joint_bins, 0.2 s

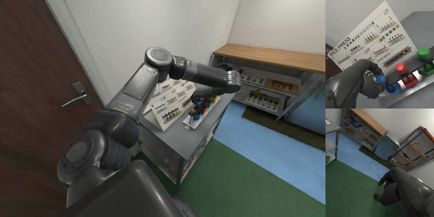R joints 102 68 -60 101 -100 95 -150, 474 -370 359, 0 0 -100, 100 0 0, 12, tips 14 28 125, 15 66 126, 6 43 74, -10 41 66, -22 39 60. L joints 108 32 -118 81 80 -104 142, 539 313 134, 2 6 -100, 13 -99 -6, 19, tips 15 -30 123, 24 -64 125, 6 -65 124, -10 -43 56, -22 -42 51. Torso joints 266. Base. Head 50 41. Camera 78 63 560, 44 58 -68, 77 -64 -5

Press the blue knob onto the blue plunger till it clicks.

128 128 128 128 128 128 128 31 128 128 128 128 128 128 128 128 128 128 128 128 128 128 128 128 128 128 128 128 128 128 12 128 126 127 128 129 128 128 128 128 128 128 128 128 128 128 128 128 128 128 128 128
